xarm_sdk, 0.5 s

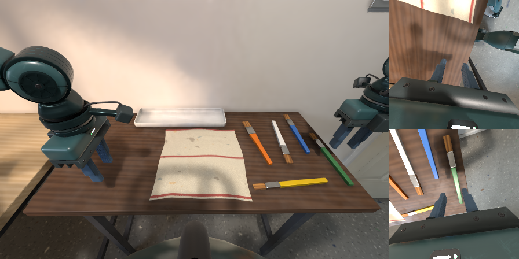R 415 -398 80, 0 0 -100, -1 -100 0, 38. L 328 204 94, 0 0 -100, -100 2 0, 38. Base. Head 0 41. Camera 113 0 391, 75 0 -66, 0 -100 0
right.set_servo_cartesian([414.8, -397.6, 80.4, 179.9, 0.2, -0.8])
right.set_gripper_position(296)
left.set_servo_cartesian([328.3, 204.3, 93.9, -179.7, 0.2, -91.3])
left.set_gripper_position(296)
base.move(0.0, 0.0, 0.0)
head.move(0.0, 41.1)

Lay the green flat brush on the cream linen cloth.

right.set_servo_cartesian([434.2, -406.5, 11.2, 179.9, 0.2, -1.0])
left.set_servo_cartesian([328.5, 204.3, 94.0, -179.7, 0.2, -91.3])
base.move(0.1, 0.1, 0.0)
head.move(0.1, 41.0)
